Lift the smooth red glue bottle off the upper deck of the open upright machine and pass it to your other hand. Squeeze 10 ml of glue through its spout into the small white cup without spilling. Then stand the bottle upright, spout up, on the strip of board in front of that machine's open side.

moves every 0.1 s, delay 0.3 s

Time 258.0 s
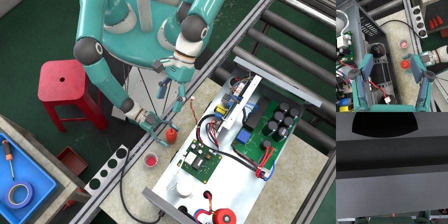C568 R505772331582516445556500583068e434698385 L502696337469572438439535571070e554630432

R488495509
R483493512
R479490514
R476489516
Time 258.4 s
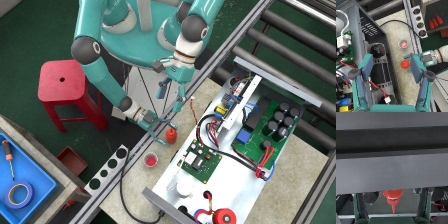C568 R502771333582516445556500583068e432696385 L502696337469572438439535571070e554630432

R476488517
R481490514
R487493509
R493495505
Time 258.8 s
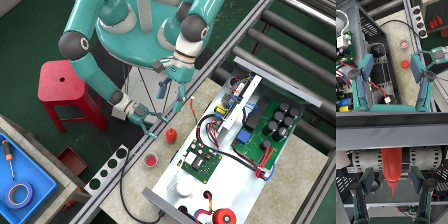C568 R492767339582516445556500583068e423691386 L502696337469572438439535571070e554630432

hold
hold
hold
hold
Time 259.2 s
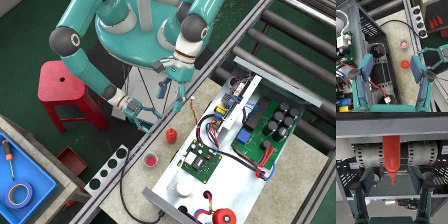C568 R487765343582516445556500583068e417688388 L502696337469572438439535571070e554630432

hold
hold
hold
hold
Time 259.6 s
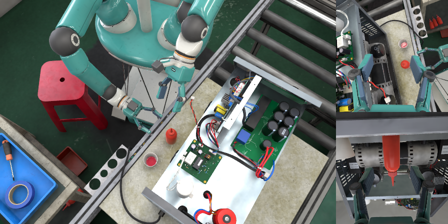C568 R487765343582516445556500583068e417688388 L502696337469572438439535571070e554630432

hold
hold
hold
hold
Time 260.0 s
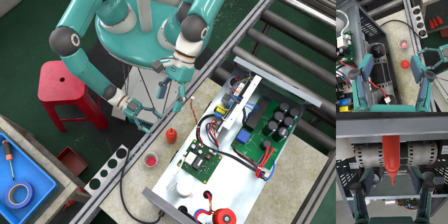C568 R487765343582516445556500583068e417688388 L502696337469572438439535571070e554630432

hold
hold
hold
hold
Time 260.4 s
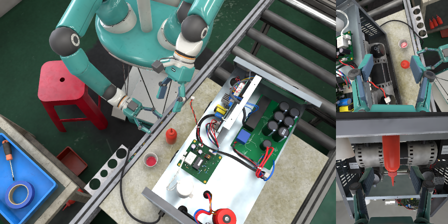C568 R487765343582516445556500583068e417688388 L502696337469572438439535571070e554630432

hold
hold
hold
hold
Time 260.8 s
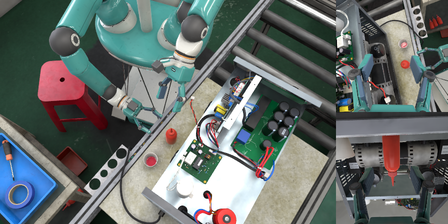C568 R487765343582516445556500583068e417688388 L502696337469572438439535571070e554630432

done
